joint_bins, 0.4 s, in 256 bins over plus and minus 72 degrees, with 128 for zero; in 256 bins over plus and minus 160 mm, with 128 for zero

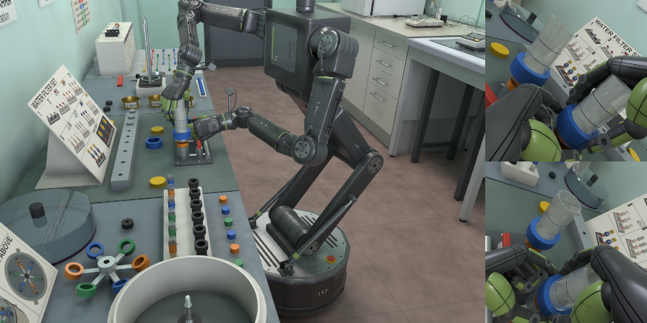R joints 103 40 -118 117 55 -43 60, 459 -83 888, 0 0 -100, 82 58 0, 50, tips 14 13 124, 24 78 125, 4 77 125, -12 70 122, -28 71 109. L joints 21 16 -71 107 -48 -62 157, 452 -79 858, 61 -77 -22, -78 -62 1, 28, tips 14 -19 124, 15 -79 126, 6 -45 63, -10 -43 56, -22 -42 51. Torso joints 390. Base. Camera 822 1194 1409, -38 -80 -47, -90 43 1

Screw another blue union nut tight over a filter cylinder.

121 120 137 132 116 92 174 93 129 128 128 128 128 128 128 128 128 128 128 128 128 128 128 128 128 128 128 128 128 128 34 128 128 128 128 128 128 128 128 128 128 128 128 128 128 128 128 128 128 128
